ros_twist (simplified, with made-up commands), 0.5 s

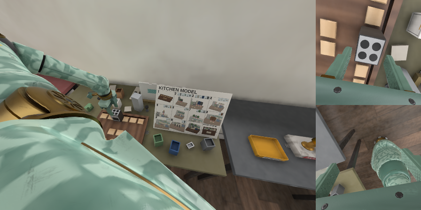R 310 -425 303, 0 0 -100, -93 -36 0, 110. L 223 524 132, 0 0 -100, 87 49 0, 58. Base. Head 39 50. Camera 88 48 668, 49 40 -77, 63 -77 0

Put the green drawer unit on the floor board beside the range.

right_twist: {linear: {x: 0.000, y: 0.000, z: 0.000}, angular: {x: 0.00, y: 0.00, z: 0.00}}
right_gripper: {position: 0.110}
left_twist: {linear: {x: -0.001, y: -0.001, z: -0.002}, angular: {x: 0.00, y: 0.00, z: 0.00}}
left_gripper: {position: 0.058}
cmd_vel: {linear: {x: 0.000, y: 0.000}, angular: {z: 0.000}}
head: {pan: 0.00, tilt: 0.00}
